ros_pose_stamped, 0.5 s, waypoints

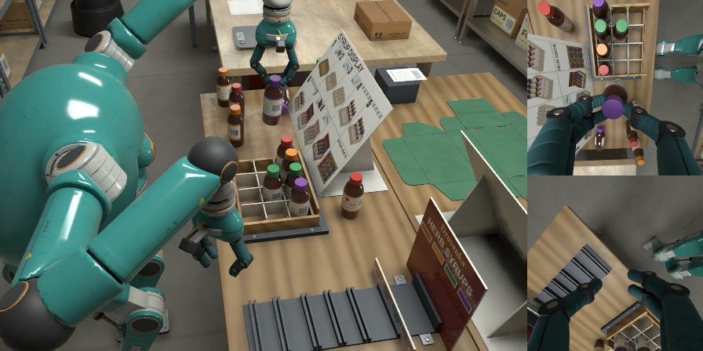R 311 -398 191, 0 0 -100, -76 65 0, 35, tips 0 -27 146, 12 25 147, -12 25 146. L 486 49 287, -1 0 -100, -100 10 1, 18, tips 0 17 144, 12 -19 146, -12 -16 146. Base. Camera 291 -908 856, 13 73 -67, 99 -17 1
right_pose: {position: {x: 0.3106, y: -0.3982, z: 0.1910}, orientation: {x: -0.415, y: 0.910, z: -0.001, w: 0.001}}
right_gripper: {position: 0.0348}
right_thumb: {thumb_x: 0.0000, thumb_y: -0.0267, thumb_z: 0.1457}
right_index: {index_x: 0.0115, index_y: 0.0251, index_z: 0.1465}
right_middle: {middle_x: -0.0115, middle_y: 0.0253, middle_z: 0.1463}
left_pose: {position: {x: 0.4861, y: 0.0487, z: 0.2873}, orientation: {x: 0.671, y: -0.741, z: -0.001, w: 0.004}}
left_gripper: {position: 0.0176}
left_thumb: {thumb_x: 0.0000, thumb_y: 0.0169, thumb_z: 0.1440}
left_index: {index_x: 0.0115, index_y: -0.0192, index_z: 0.1462}
left_middle: {middle_x: -0.0115, middle_y: -0.0164, middle_z: 0.1457}
base: {forward: 0.0000, left: 0.0000, turn_left: 0.000}

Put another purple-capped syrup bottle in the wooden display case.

right_pose: {position: {x: 0.3104, y: -0.3985, z: 0.1914}, orientation: {x: -0.415, y: 0.910, z: 0.000, w: 0.002}}
right_gripper: {position: 0.0346}
right_thumb: {thumb_x: 0.0000, thumb_y: -0.0266, thumb_z: 0.1458}
right_index: {index_x: 0.0115, index_y: 0.0252, index_z: 0.1465}
right_middle: {middle_x: -0.0115, middle_y: 0.0248, middle_z: 0.1462}
left_pose: {position: {x: 0.4620, y: -0.1243, z: 0.2884}, orientation: {x: 0.688, y: -0.725, z: 0.001, w: 0.004}}
left_gripper: {position: 0.0031}
left_thumb: {thumb_x: 0.0000, thumb_y: -0.0121, thumb_z: 0.1280}
left_index: {index_x: 0.0115, index_y: 0.0083, index_z: 0.1337}
left_middle: {middle_x: -0.0115, middle_y: 0.0073, middle_z: 0.1349}
base: {forward: -0.0001, left: 0.0001, turn_left: 0.000}
